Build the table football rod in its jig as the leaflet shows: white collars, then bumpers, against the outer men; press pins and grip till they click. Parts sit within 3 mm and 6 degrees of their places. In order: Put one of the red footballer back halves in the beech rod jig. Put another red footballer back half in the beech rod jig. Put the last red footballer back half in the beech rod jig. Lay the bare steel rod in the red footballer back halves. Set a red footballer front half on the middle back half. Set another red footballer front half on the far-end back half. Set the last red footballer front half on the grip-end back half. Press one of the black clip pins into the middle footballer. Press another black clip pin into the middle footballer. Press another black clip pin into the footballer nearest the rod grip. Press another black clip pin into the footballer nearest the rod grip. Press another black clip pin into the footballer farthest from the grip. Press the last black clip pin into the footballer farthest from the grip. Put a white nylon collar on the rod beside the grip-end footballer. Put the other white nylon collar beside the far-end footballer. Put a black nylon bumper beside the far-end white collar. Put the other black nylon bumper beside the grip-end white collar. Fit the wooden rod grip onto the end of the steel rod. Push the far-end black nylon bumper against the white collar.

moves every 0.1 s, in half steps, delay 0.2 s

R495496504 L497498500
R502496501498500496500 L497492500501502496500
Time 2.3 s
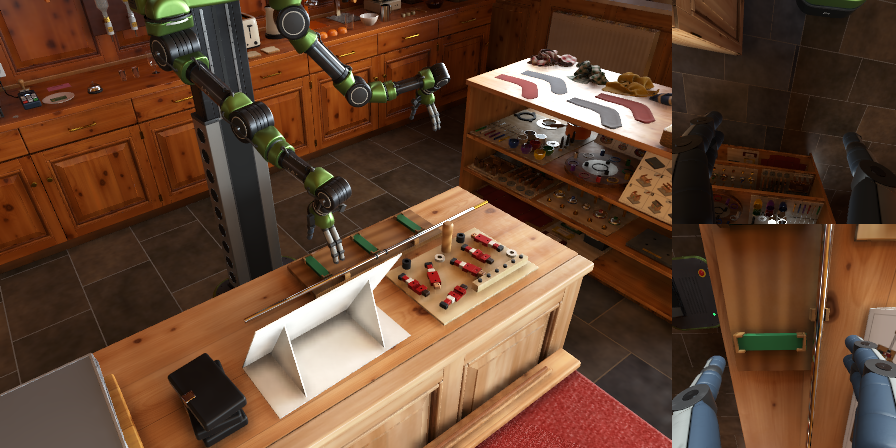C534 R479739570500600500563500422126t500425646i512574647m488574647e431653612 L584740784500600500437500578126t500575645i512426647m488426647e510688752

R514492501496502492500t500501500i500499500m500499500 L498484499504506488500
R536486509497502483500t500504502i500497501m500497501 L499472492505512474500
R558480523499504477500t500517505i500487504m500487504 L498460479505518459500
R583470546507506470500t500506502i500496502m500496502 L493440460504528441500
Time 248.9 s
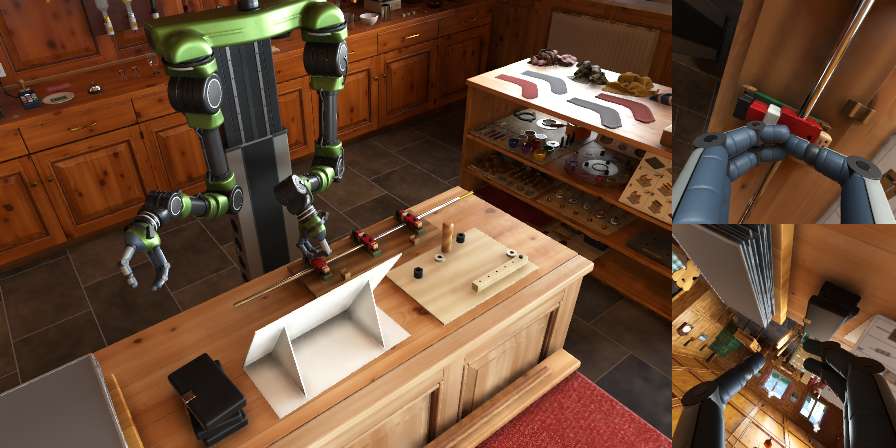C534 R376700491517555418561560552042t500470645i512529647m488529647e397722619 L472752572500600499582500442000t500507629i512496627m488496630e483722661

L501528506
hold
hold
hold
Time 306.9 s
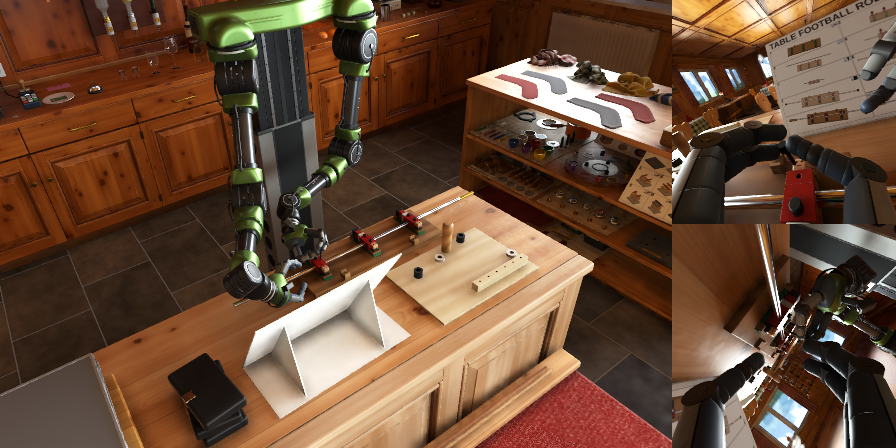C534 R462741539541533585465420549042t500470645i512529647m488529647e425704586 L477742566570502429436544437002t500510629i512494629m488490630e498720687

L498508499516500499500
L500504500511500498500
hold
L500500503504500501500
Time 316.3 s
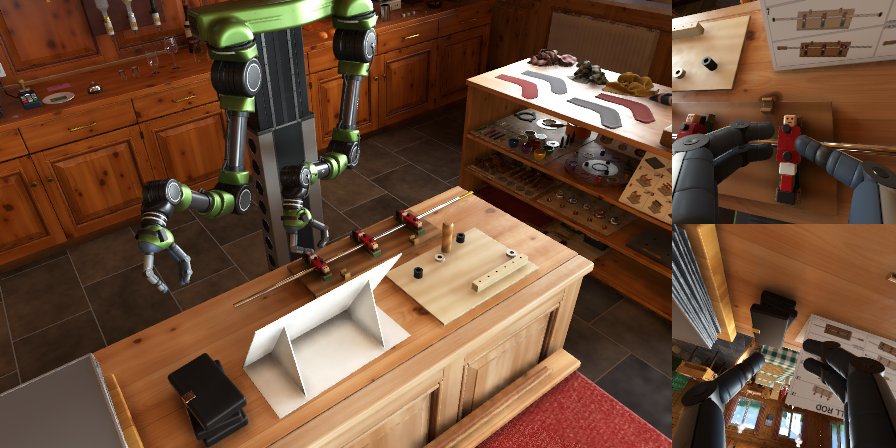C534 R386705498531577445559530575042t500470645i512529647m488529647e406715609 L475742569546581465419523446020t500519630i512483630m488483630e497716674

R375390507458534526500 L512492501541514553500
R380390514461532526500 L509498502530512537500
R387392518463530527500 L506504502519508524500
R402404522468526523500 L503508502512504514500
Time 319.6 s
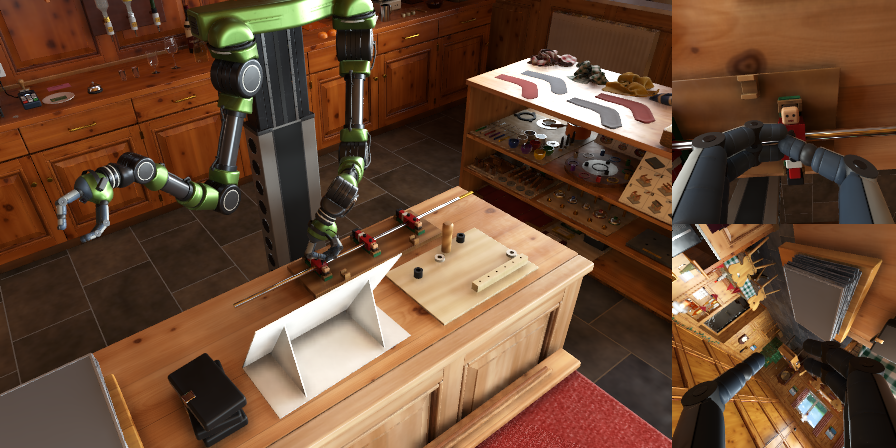C534 R341665500480542411560577523042t500470645i512529647m488529647e398713608 L479751568500600500409500458000t500504628i512494630m488494630e505710659

hold
L500494503
L499486504
L494482505
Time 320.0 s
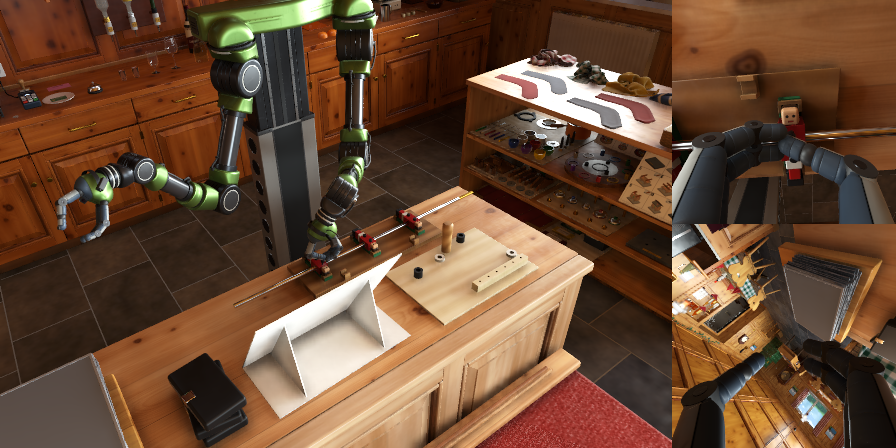C534 R341665500480542411560577523042t500470645i512529647m488529647e398713608 L479751567500600500409500458000t500504628i512494630m488494630e505710659

L488480506
L486486505
L486492505
hold
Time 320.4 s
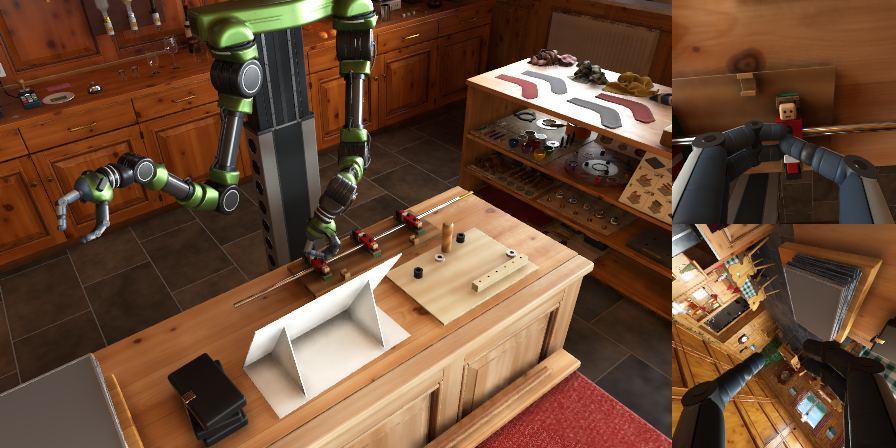C534 R341665500480542411560577523042t500470645i512529647m488529647e398713608 L478748568500600500409500458000t500505629i512494630m488494630e505710659

L495496504
R500498503 L498498503499500502500
hold
hold
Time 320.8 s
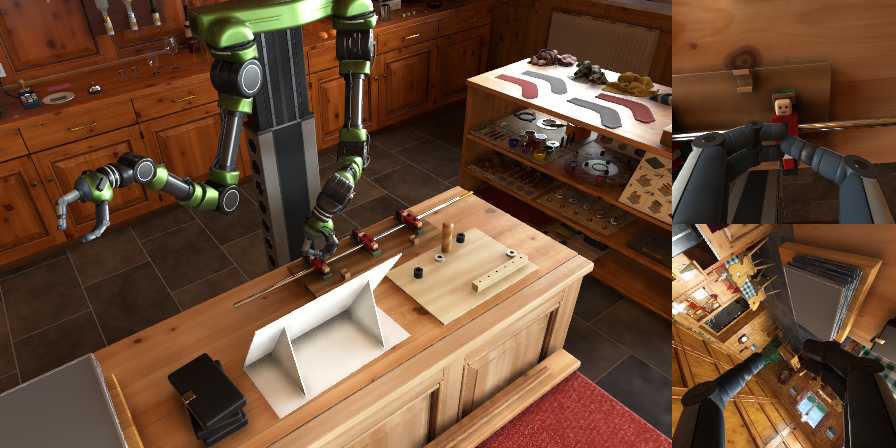C534 R341665500480542411560577523042t500470645i512529647m488529647e398713608 L477748568500600500409500458000t500505629i512494630m488494630e504710659

L500498503
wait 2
Lt500501500i500499500m500499500
Lt500507501i500494501m500494501
Lt500514501i500488501m500488501
Lt500515500i500487500m500487500
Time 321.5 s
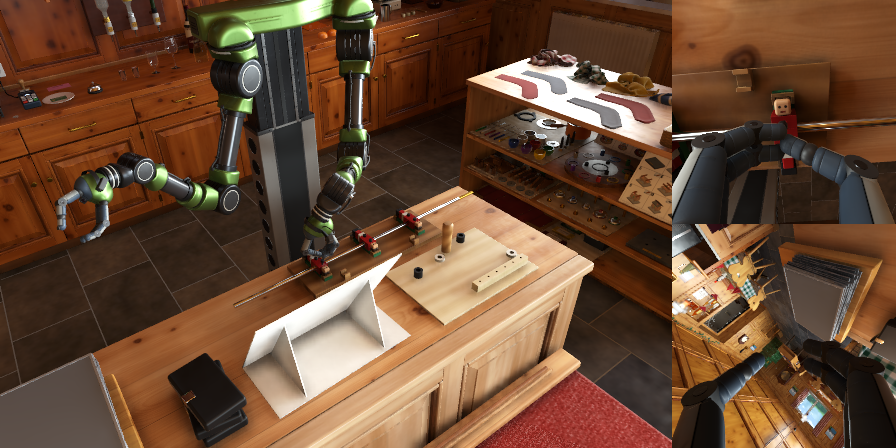C534 R341665500480542411560577523042t500470645i512529647m488529647e398713608 L476748568499600500409499458000t500505629i512494630m488494630e504710659

Lt500510500i500491500m500491500
hold
hold
hold
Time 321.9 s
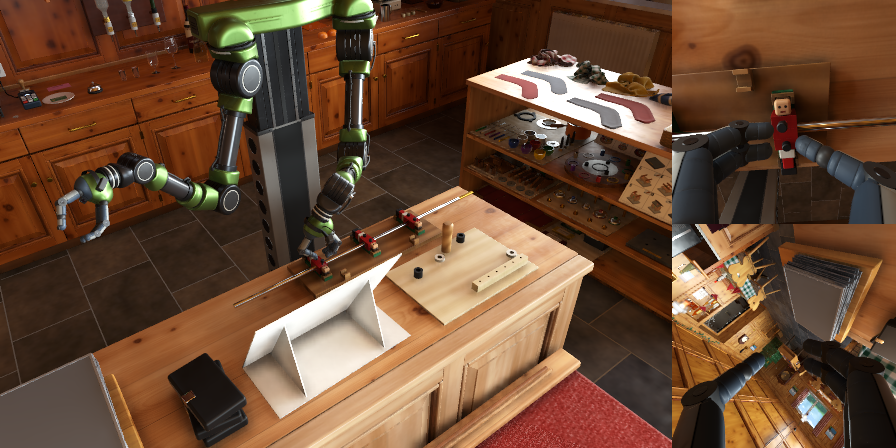C534 R341665500480542411560577523042t500470645i512529647m488529647e398713608 L476748568499600500409499458022t500520629i512481631m488481631e504710659

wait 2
L502502504t500495500i500505500m500505500
L505504504
Lt500495500i500505500m500505500
Lt500495500i500505500m500505500
Lt500495500i500505500m500505500
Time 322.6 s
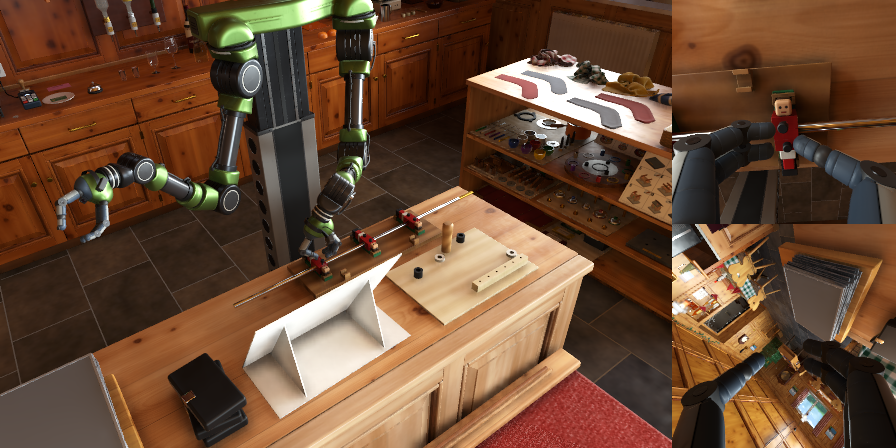C534 R341665500480542411560577523042t500470645i512529647m488529647e398713608 L477748568499600500409499458016t500517629i512484631m488484631e504710659

Lt500495500i500505500m500505500
Lt500495500i500505500m500505500
Lt500495500i500505500m500505500
Lt500495500i500505500m500505500
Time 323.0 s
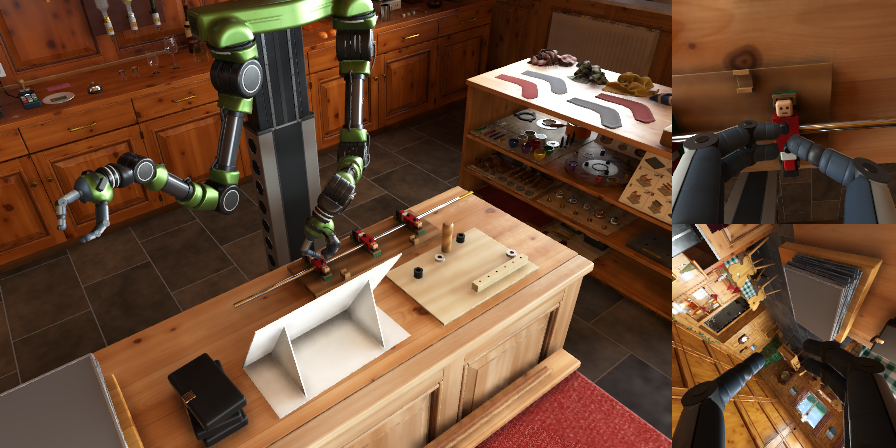C534 R341665500480542411560577523042t500470645i512529647m488529647e398713608 L477749568499600500409499458005t500511629i512490631m488490631e505710660

Lt500499499i500501499m500501499
Lt500498499i500502499m500502499
Lt500498499i500502499m500502499
L500504503
L500510503
L500512503
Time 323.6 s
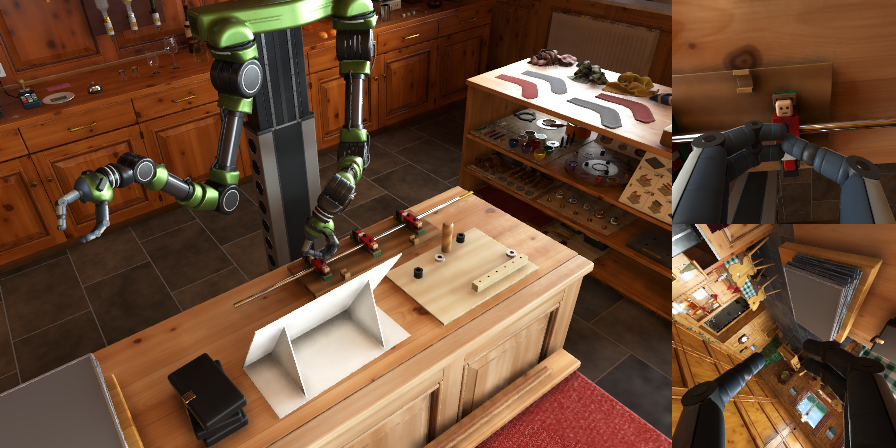C534 R341665500480542411560577523042t500470645i512529647m488529647e398713608 L477749568499600500409499458000t500506629i512495630m488495630e505710660

L498512503
L498510503
L498510503501500498500
L498512503
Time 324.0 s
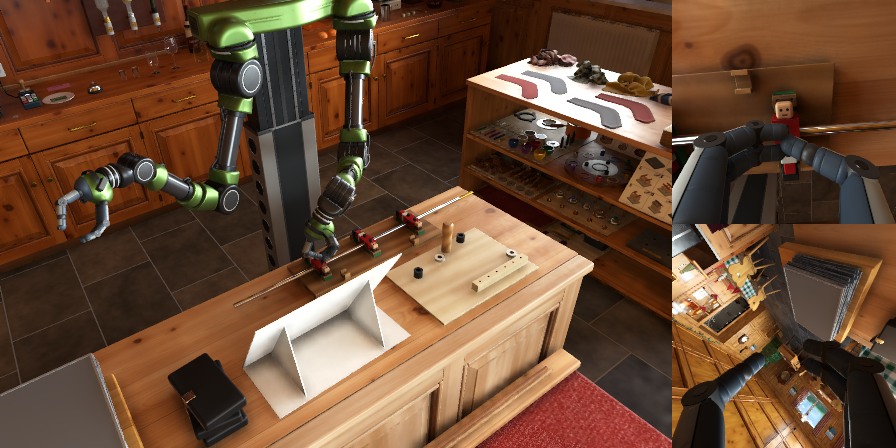C534 R341665500480542411560577523042t500470645i512529647m488529647e398713608 L477750568499600500409499458000t500505628i512495630m488495630e505711660

hold
L499510504
hold
L502508504500500500500
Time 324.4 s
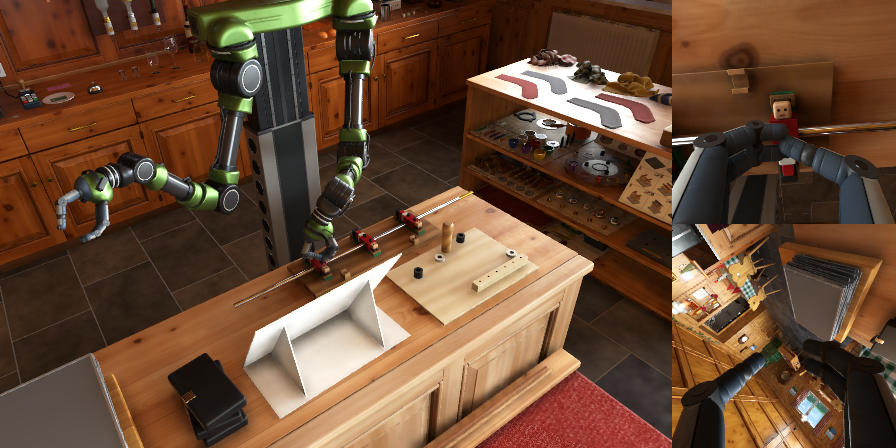C534 R341665500480542411560577523042t500470645i512529647m488529647e398713608 L476751568500600500409500458000t500504627i512495630m488495630e504710659

L502508504
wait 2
L502512504
L502514504
L502518504
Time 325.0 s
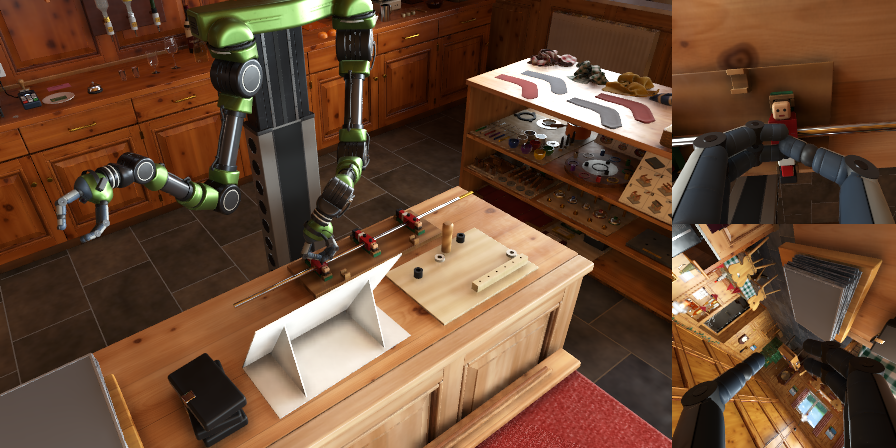C534 R341665500480542411560577523042t500470645i512529647m488529647e398713608 L476751568500600500409500458000t500504627i512495630m488495630e504711660

L502520504
hold
hold
hold
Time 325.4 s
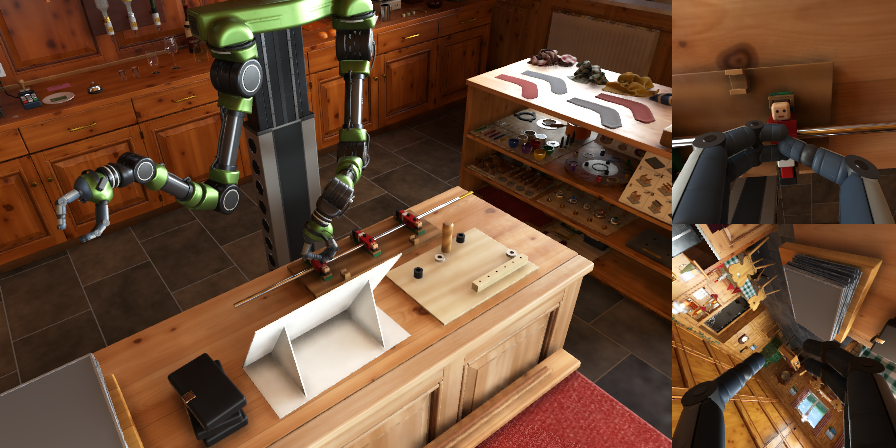C534 R341665501480542411560577523042t500470645i512529647m488529647e398713608 L476752568500600500409500458000t500504626i512495629m488495630e504710660

hold
hold
L501520506
L501522506
L502524507
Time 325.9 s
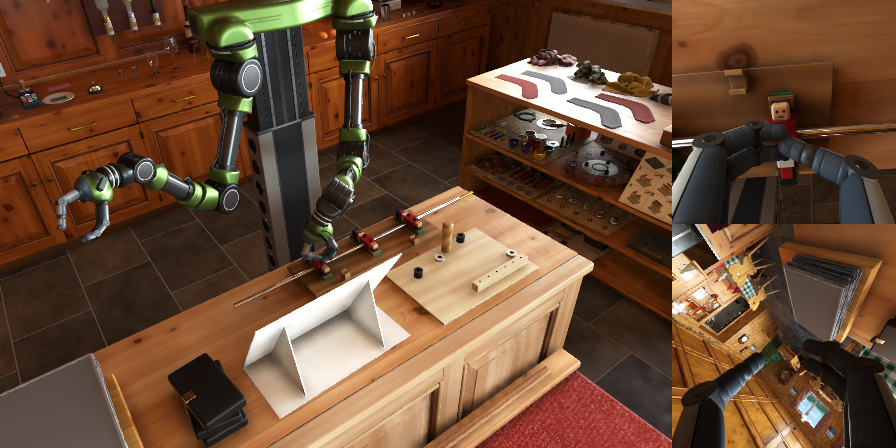C534 R341665501480542411560577523042t500470645i512529647m488529647e398713608 L476752568500600499409500458000t500504626i512495629m488495630e504710660

L504524505
L504526505
L502516504
hold
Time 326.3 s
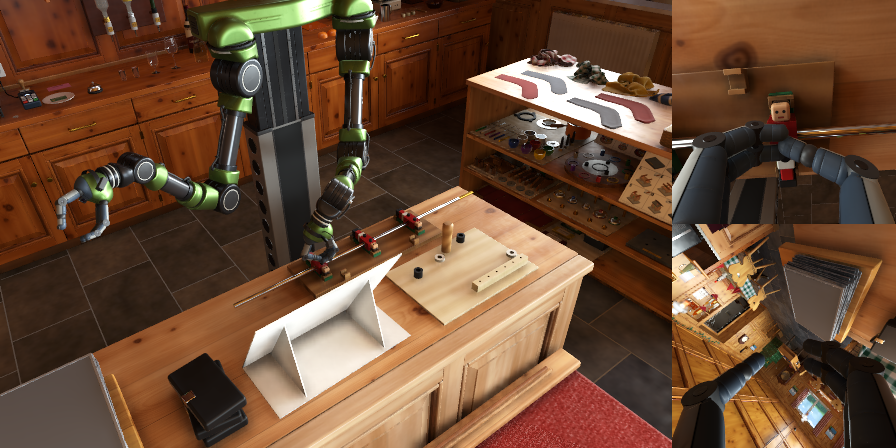C534 R341665501480542411560577523042t500470645i512529647m488529647e398713608 L476753568500600500409500458000t500504626i512495629m488495630e504711660

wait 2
L502518504
L502522504
L504526505
L504528505
hold
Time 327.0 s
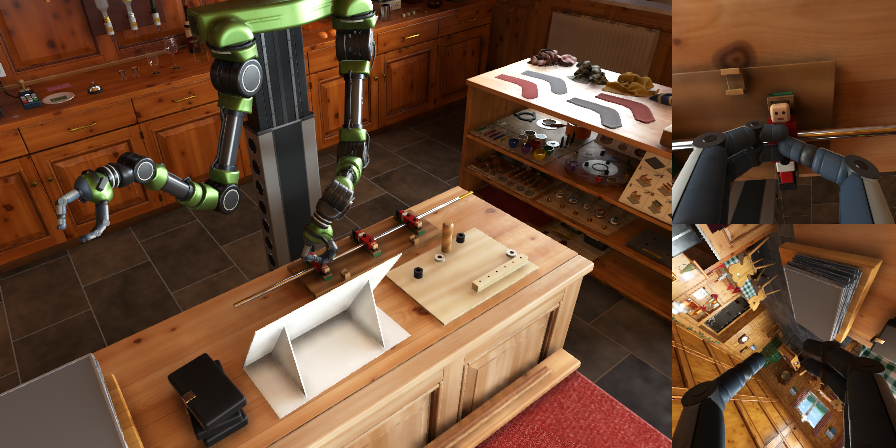C534 R341665501480542411560577523042t500470645i512529647m488529647e398713608 L476754568500600499409500458000t500503626i512495628m488495630e504711660

hold
hold
L504508505
L504492505
L504480505t500505503i500497502m500497500
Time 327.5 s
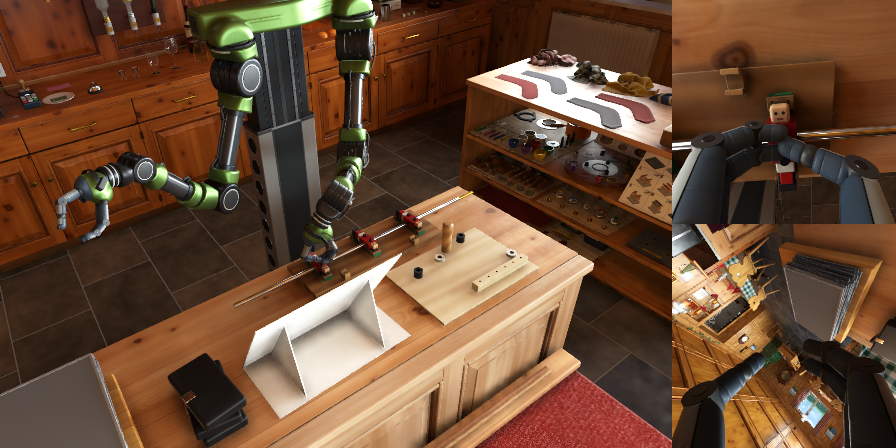C534 R341665501480542411560577523042t500470645i512529647m488529647e398713608 L476754568500600499409499458000t500503625i512495628m488495630e504711660

L504470505t500511503i500491502m500491500
L501464506t500514502i500488501m500488500
L499466504i500490501m500490501
L499476504
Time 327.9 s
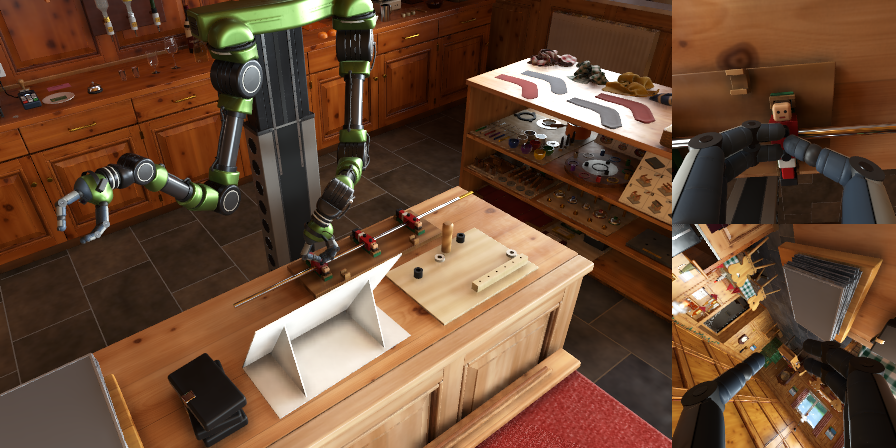C534 R341666500480542411560577523042t500470645i512529647m488529647e398713608 L476751568500600500409500458004t500511629i512490630m488490630e504711660

L500484503
L502490501
hold
L500496503
